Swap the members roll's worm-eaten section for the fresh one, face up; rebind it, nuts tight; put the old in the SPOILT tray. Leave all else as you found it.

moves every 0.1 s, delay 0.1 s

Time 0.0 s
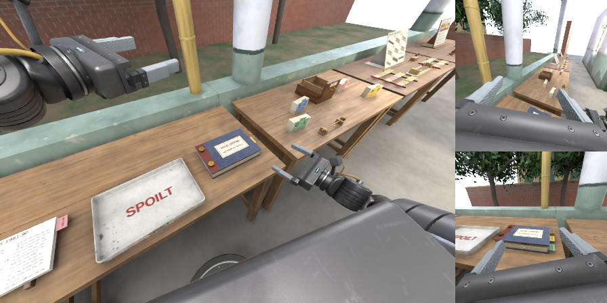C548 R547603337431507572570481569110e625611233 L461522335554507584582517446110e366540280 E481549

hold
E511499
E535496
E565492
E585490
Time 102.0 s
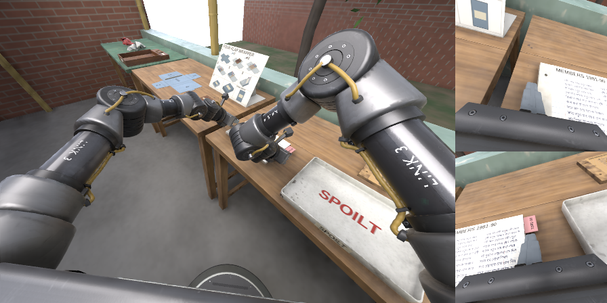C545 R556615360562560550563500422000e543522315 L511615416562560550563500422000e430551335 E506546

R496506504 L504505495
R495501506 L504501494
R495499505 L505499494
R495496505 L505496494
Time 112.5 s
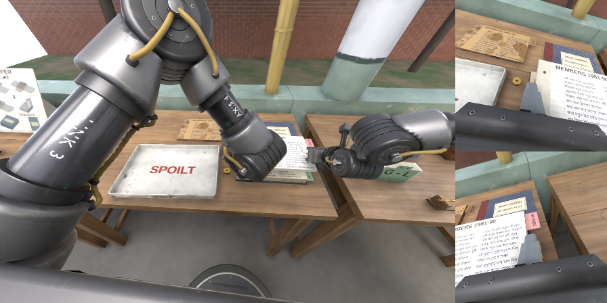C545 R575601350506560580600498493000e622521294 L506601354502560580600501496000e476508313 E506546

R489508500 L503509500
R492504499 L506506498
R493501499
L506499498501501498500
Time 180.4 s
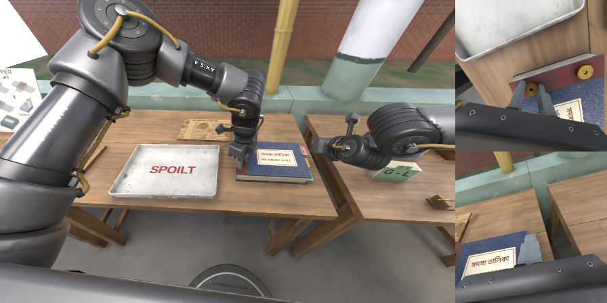C545 R579593355505558582600500494000e631524286 L510610340500600500575500567025e457510322 E506546

L500500500501564500500
L500500500501563500500e503494496
L500500500501563500500e501497498
L500500500501564500500e500499499
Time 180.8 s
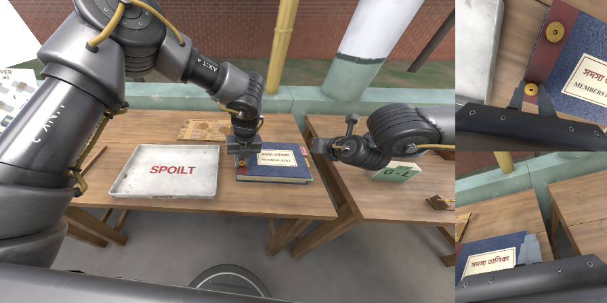C545 R579594355505558582600500494000e631524286 L510610340500600500599500483025e459507320 E506546

L500500500500563500500e499501501
L500500500500562500500e500500500
L500500500500562500500e500499500
L500500500501563500500e499501501
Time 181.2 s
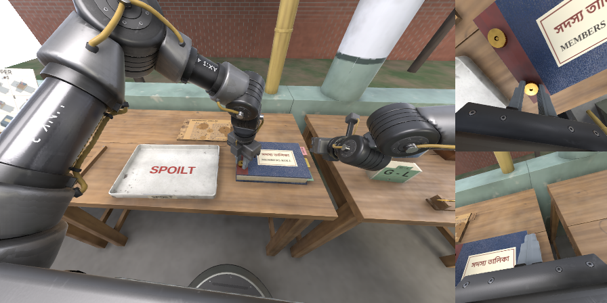C545 R579594355505558582600500494000e631524286 L510610340500600500550500413025e459506320 E506546

L500500500501563500500
L501500500500563500500e500500499
L501500500500563500500e499502501
L500500500501563500500e499500500
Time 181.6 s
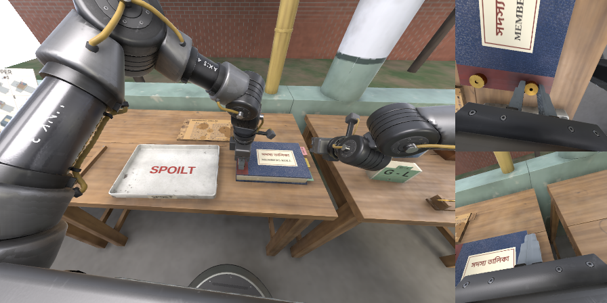C545 R579593355505558582600500494000e631524286 L510610340500600500464500407025e459506320 E506546

L500500500501563500500e500499500
L500500500501559500510
L500500500500539500500
hold
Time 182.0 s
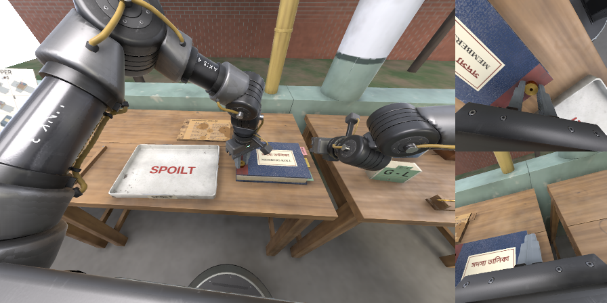C545 R579594355505558582600500494000e631524286 L510610340500600500410500457025e460506319 E506546

hold
hold
hold
L500499500500500500500
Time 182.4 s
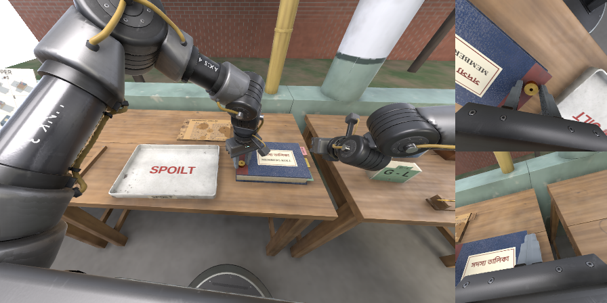C545 R579594355505558582600500494000e631524286 L510610340500600500409500459035e460505319 E506546

hold
hold
hold
L500500500500475500500
L500500499500451500500
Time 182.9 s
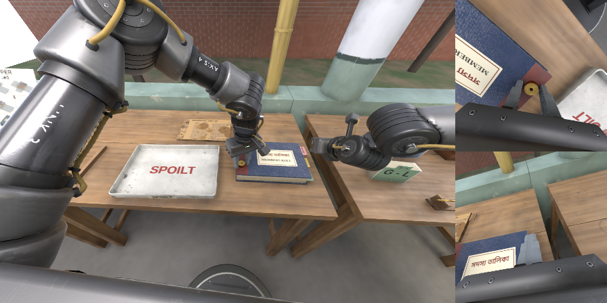C545 R579594355505558582600500494000e631524286 L510610340500600500410500457035e459506320 E506546

L499501500500439500500
L500501500500437500500
L500500500500436500500
L500500500500436500500
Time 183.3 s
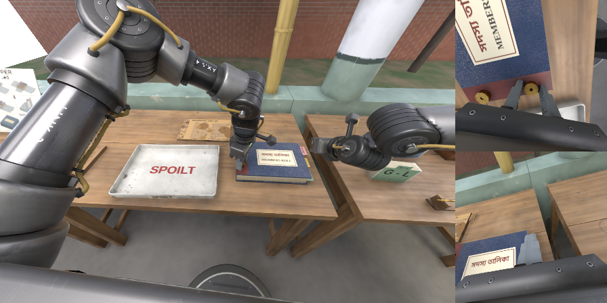C545 R579594355505558582600500494000e631524286 L510610340500600500473500404035e456512324 E506546

L500500500500437500500
L500500500500437500500
L500500500500437500500
L499500500500438500500e496511505
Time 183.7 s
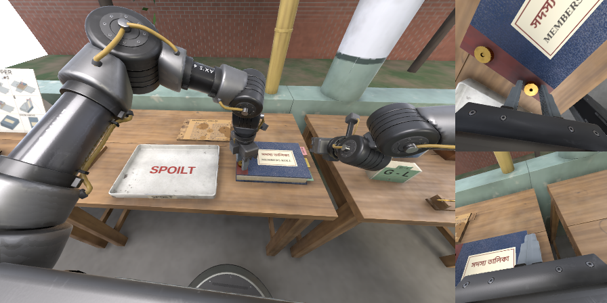C545 R579594355505558582600500494000e631524286 L510610340500600500558500418035e454518327 E506546

L500500499500437500500
L500500500500437500500e499503501
L500500500500437500500
L500499500500438500500e500497499
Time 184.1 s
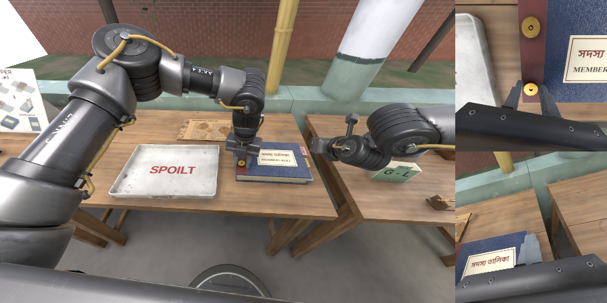C545 R579594355505558582600500494000e631524286 L510610340500600500600500493035e453521328 E506546

L500500499500437500500
L499500500500437500500e500497499
L500501499499437499500e500497499
L500499500500436500500e500497499
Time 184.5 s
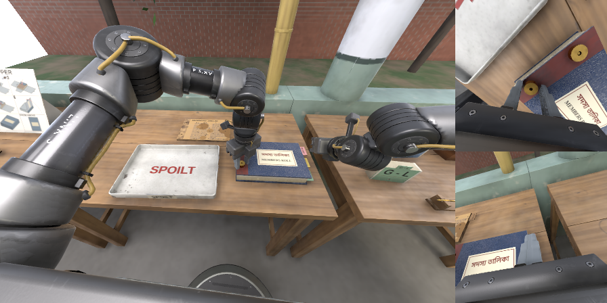C545 R579594355505558582600500494000e631524286 L510610340500600500569500572035e453520328 E506546

L500500499499437500500e500500500
L500500500499437500500e500501500
L499500500500437500500e499500500
L499500500500437500500e499501501
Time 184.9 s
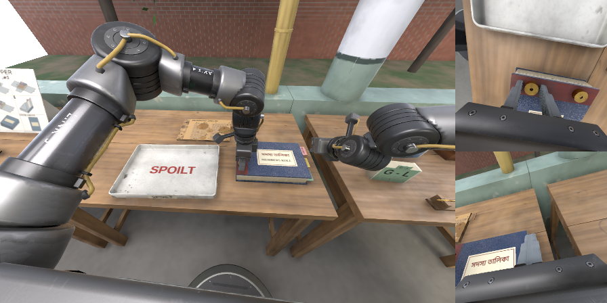C545 R579594355505558582600500494000e631524286 L510610340500600500487500599035e453520328 E506546

L500500500500437500500
L500500500500441500465e499506502
L500500500500462500500
L500499500500485499500
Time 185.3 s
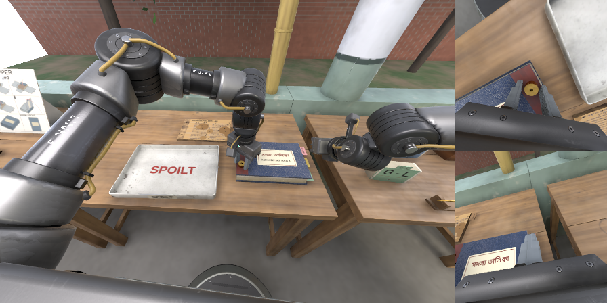C545 R579594355505558582600500494000e631524286 L510610340500600500418500557028e453522328 E506546

hold
L500499500500504500500
L500499500500525500500e503492497
L500499500500547500500
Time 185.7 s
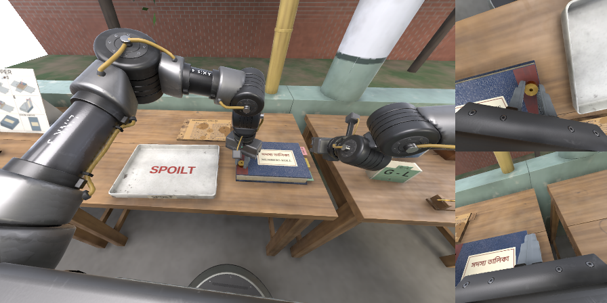C545 R579594355505558582600500494000e631524286 L510610340500600500417500556025e453521328 E506546

L500499500500560500500
L500499500500562500500e504485493
L500499500500563500500
L500499500501563500500
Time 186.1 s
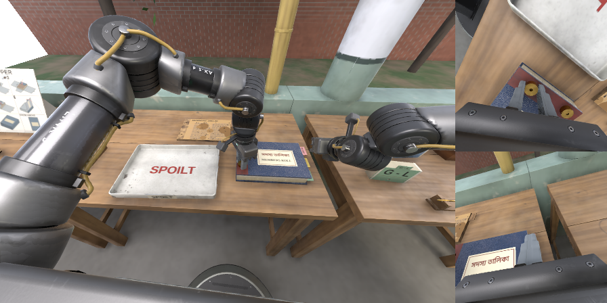C545 R579594355505558582600500494000e631524286 L510610340500600500485500599025e454516326 E506546

L500499500501563500500e506485492
L500499500501563500500
L500499500501563500500
L500499500501563500500e508485491
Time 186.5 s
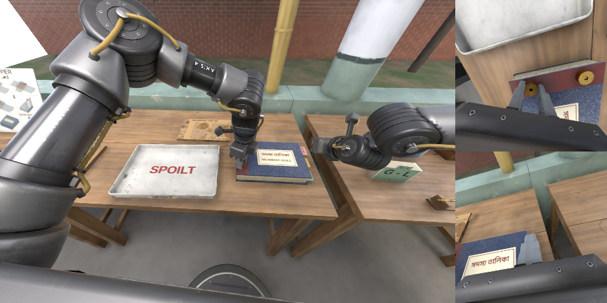C545 R579593355505558582600500494000e631524286 L510610340500600500567500574025e457510323 E506546

L500499500501563500500
L500499500501563500500e504492495
L500499500501563500500e500498498
L500499500500564500500
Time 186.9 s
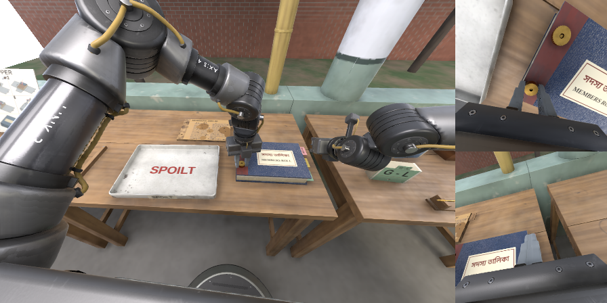C545 R579594355505558582600500494000e631524286 L510610340500600500600500494025e459507320 E506546

L500499500500563500500e499500500
L500499500500564500500
L500499500500562500500e499500501
L500499500500562500500e497502502
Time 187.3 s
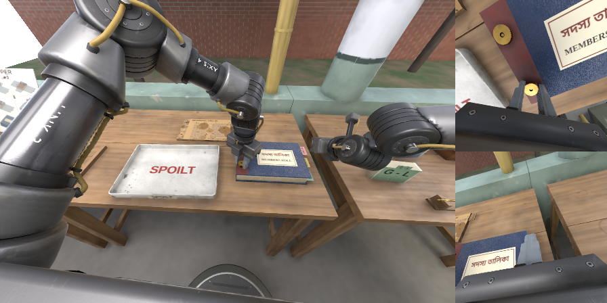C545 R579594355505558582600500494000e631524286 L510610340500600500558500419025e459506320 E506546

L500499500500563500500
L500499500500563500500e500499499
L500499500500563500500e499500500
L500499500500564500500e499500500
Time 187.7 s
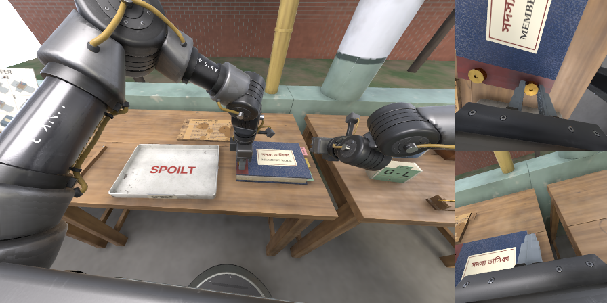C545 R579593355505558582600500494000e631524286 L510610340500600500475500403025e459507320 E506546

L500499500500563499500e498500501
L500499500500559500510
L500499500500538500500
L500499500501515500500
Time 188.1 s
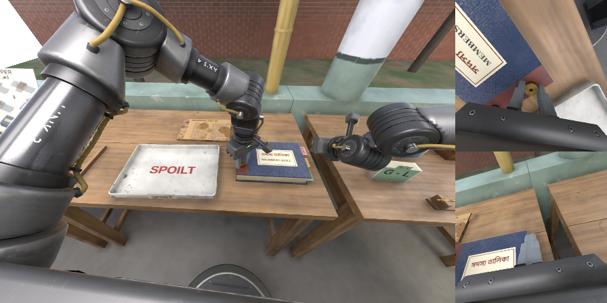C545 R579594355505558582600500494000e631524286 L510610340500600500411500454025e460506319 E506546

L500499500500503499500
L500500499500496500500
L500500500500475500500
L500500500500452500500
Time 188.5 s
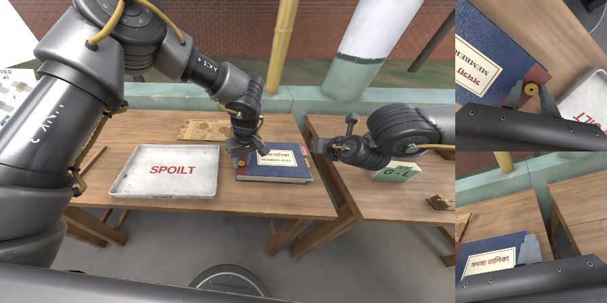C545 R579594355505558582600500494000e631524286 L510610340500600500411500455035e459506320 E506546

L499500500500440500500
L499501500500437500500
L500500500500437500500
L500500500500437499500
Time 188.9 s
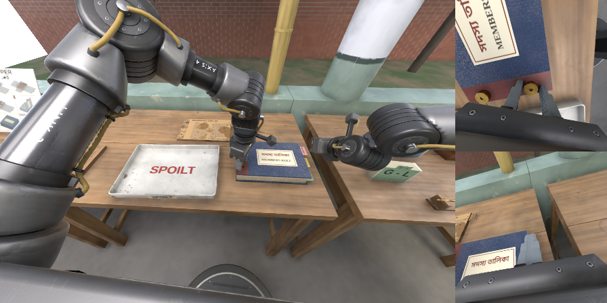C545 R579594355505558582600500494000e631524286 L510610340500600500473500404035e456512324 E506546

L500500499500437500500
L500500500499437500500
L500500500499437500500
L500500500500437500500e496511505
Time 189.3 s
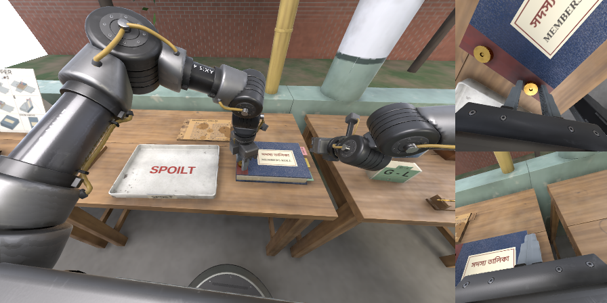C545 R579594355505558582600500494000e631524286 L510610340500600500557500418035e454518327 E506546

L500500499500437500500
L500500500500437500500e499503501
L499500500500437500500
L500500500500437500500e501498499
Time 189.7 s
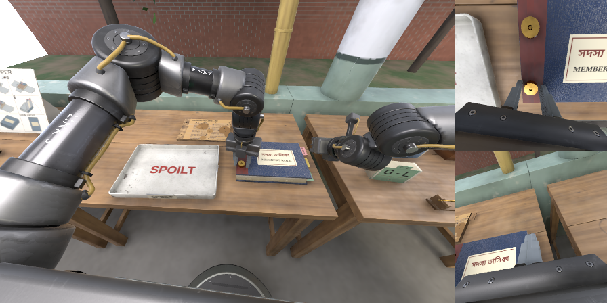C545 R579593355505558582600500494000e631524286 L510610340501600500600499492035e453521328 E506546

L500500499500437500500e501497499
L500500500500436500500e501497499
L500500499499437500500e500500500
L500500500499436500500e500500500
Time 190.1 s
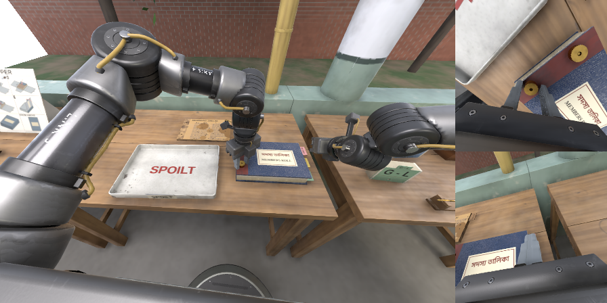C545 R579594355505558582600500494000e631524286 L510610340500600501569499572035e453520328 E506546

L500500500499437500500e500500500
L500500500500437500500e499500500
L499500500500437500500e499500500
L499499500500437500500e500500500
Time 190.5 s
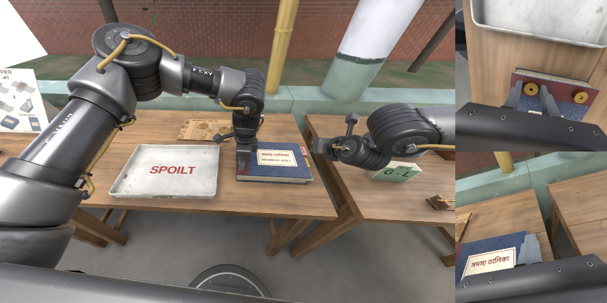C545 R579594355505558582600500494000e631524286 L510610340500600500487500599035e453520328 E506546

L500499500500437500500
L500500500500441500465e499502501
L500500500500461499500
L500500500500484500500
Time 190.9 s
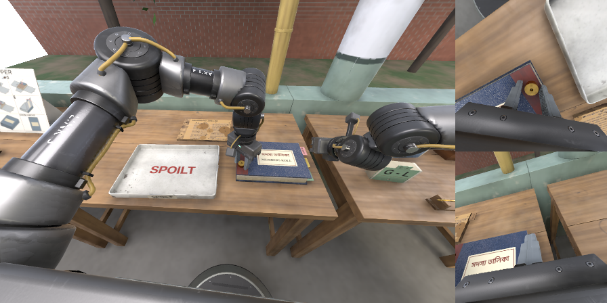C545 R579594355505558582600500494000e631524286 L510610340500600500418500557026e453521328 E506546

Le500497499
hold
hold
L500500500500525500500
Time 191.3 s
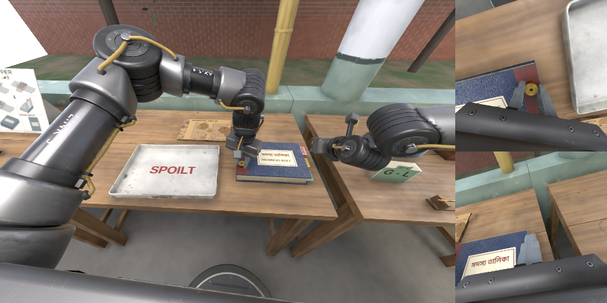C545 R579594355505558582600500494000e631524286 L510610340500600500414500552025e453521328 E506546

L500500500500550500500e503488495
L500500500500562500500
L500500500500562500500
L500500500500562500500e505484492
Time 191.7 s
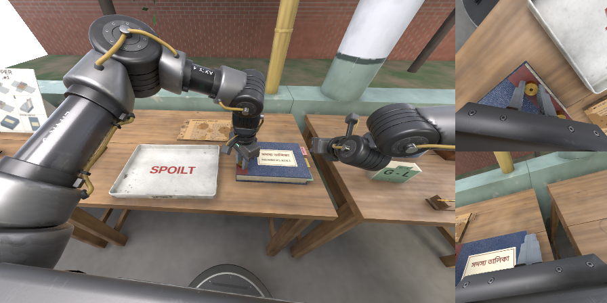C545 R579594355505558582600500494000e631524286 L510610340500600500464500593025e454516326 E506546

L500500500500563500500
L500500500501563500500
L500500500501563500500
L500500500501563500500e508485490
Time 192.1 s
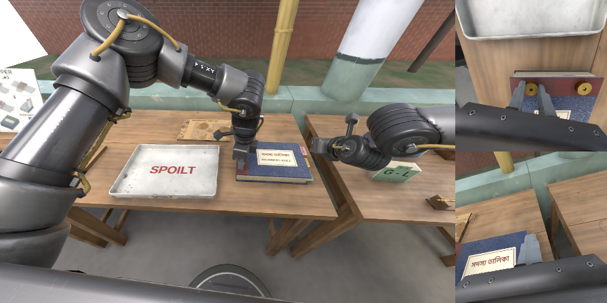C545 R579594355505558582600500494000e631524286 L510610340500600500549500587025e457511323 E506546

L500500500501564500500
L500500500501563500500e504492495
L500500500501563500500
L500500500501564500500e500499499
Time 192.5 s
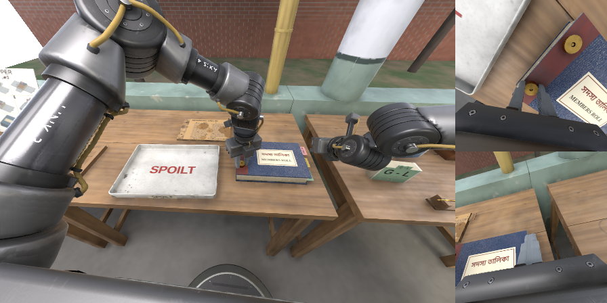C545 R579594355505558582600500494000e631524286 L510610340500600500598500517025e459507320 E506546

L500500500501564500500e498503502
L500500500500563500500
L500500500500563500500e500499500
L500500500500563500500e499502501
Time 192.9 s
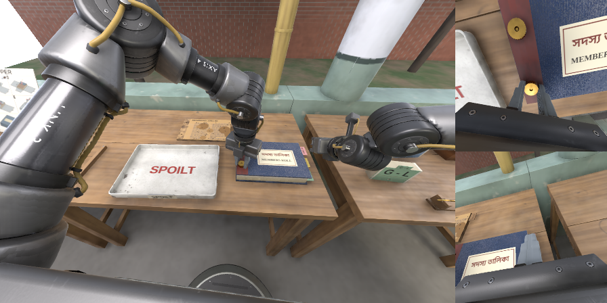C545 R579594355505558582600500494000e631524286 L510610340500600500575500434025e459507320 E506546

L500500500500563500500
L500500500500563500500e500500500
L500500500500563500500e498502502
L500500500501562500500e499500501
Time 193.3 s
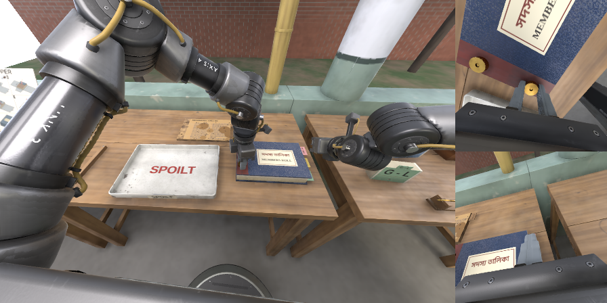C545 R579593355505558582600500494000e631524286 L510610340500600500496500400025e459507321 E506546

L500500500501562500500e500500500
L500500500501564500500e498501501
L500500500500560500510e499501500
L500500500500539500500
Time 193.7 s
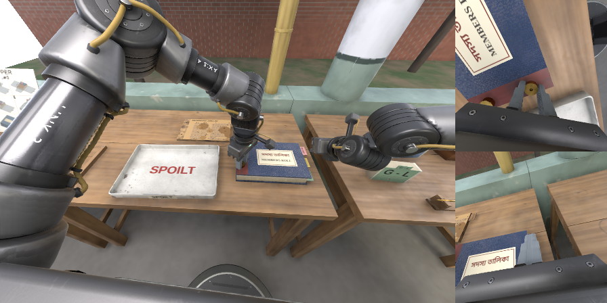C545 R579594355505558582600500494000e631524286 L510610340500600500421500439025e459507320 E506546

hold
hold
L500500500500496500500
L500500500500476500500
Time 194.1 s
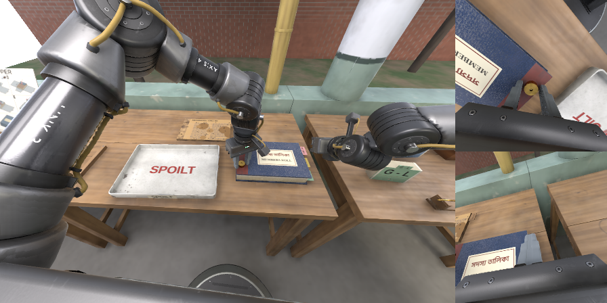C545 R579593355505558582600500494000e631524286 L510610340500600500409500459035e459507320 E506546

L500499500500453499500
L500500500500439499500
L500500500500436500500
L500500500500437500500
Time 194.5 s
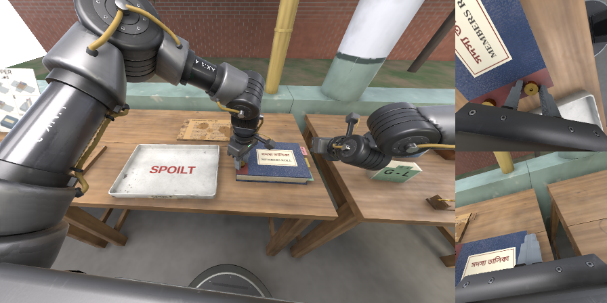C545 R579593355505558582600500494000e631524286 L510610340501600500452501412035e456512324 E506546

L500500499499437500500
L499500500499437500500
L499500500500436500500
L500500500500437500500e497511505
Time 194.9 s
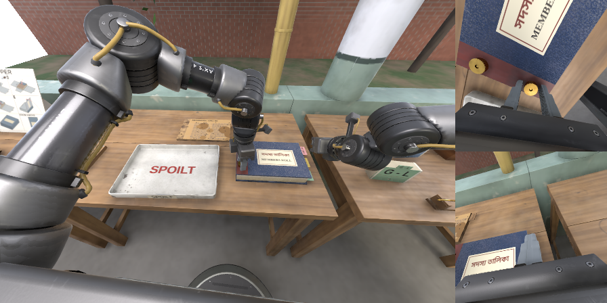C545 R579593355505558582600500494000e631524286 L510610340501600500538500408035e453518327 E506546

L500500499500438500500
L500500500500437500500e499505502
L500500500500437500500e500503501
L500500500499437500500e501498499
